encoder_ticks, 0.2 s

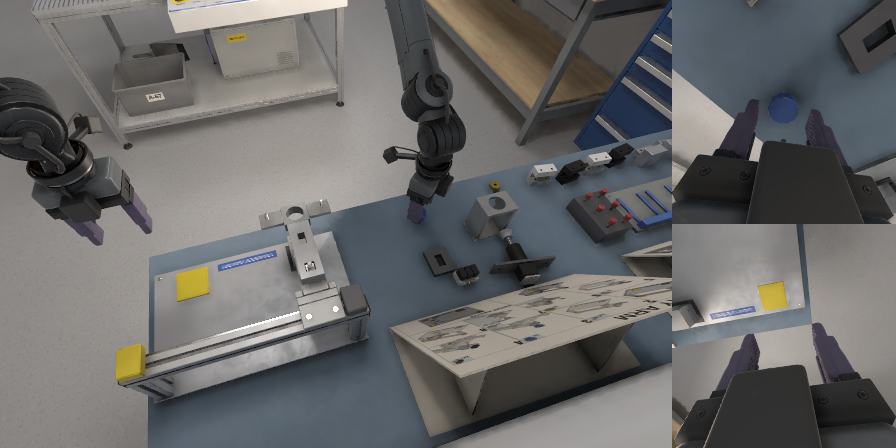R joints -19 47 -10 119 -83 -51 112, 226 -318 1046, 0 0 -100, 0 -100 0, 63. L joints -29 -3 1 89 4 -59 34, 194 238 850, -1 0 -100, 64 -77 0, 57. Torso joints 738. Base. Camera 625 -77 1500, -56 15 -82, 28 96 -2
1827,2580,1934,3407,1105,1464,3323,63,1713,2015,2058,3057,2093,1371,2440,57,738,0,0,2048

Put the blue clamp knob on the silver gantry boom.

1827,2580,1934,3407,1105,1464,3323,64,1732,2013,2062,3011,2091,1399,2440,57,738,0,0,2048
